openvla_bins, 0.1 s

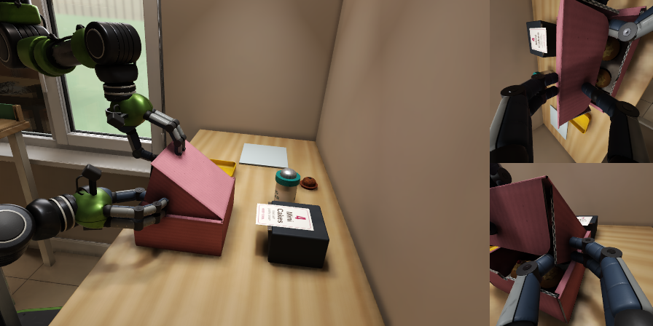R -162 82 547, 95 3 32, 28 42 -86, 0, tips 0 -12 145, 12 5 145, -12 5 143. L -163 -19 615, 61 74 27, -79 53 32, 34, tips 0 24 144, 12 -27 145, -12 -27 146. Base. Camera 418, 8 -90 -42

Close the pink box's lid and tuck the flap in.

128 128 128 128 128 128 0 128 128 128 128 128 128 128 128 128 128 128 128 128 128 128 63 128 129 129 128 128 128 128 128 128 128 128 128
